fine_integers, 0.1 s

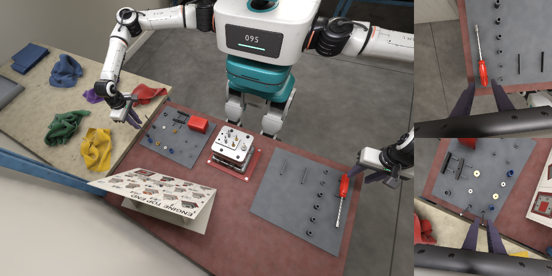R 506 -429 127, -1 0 -100, 95 30 -1, 20. L 342 507 122, 0 0 -100, 5 -100 0, 44. Base. Camera 724 209 866, -35 -34 -88, -47 87 -15
50601,-42948,12697,-18513,-25340,75,1954,34199,50666,12163,31395,815,26,4386,0,0,0

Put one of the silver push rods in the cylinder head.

50593,-42960,11812,-18532,-25348,57,1954,34184,50674,12166,31391,817,31,4386,3,6,2
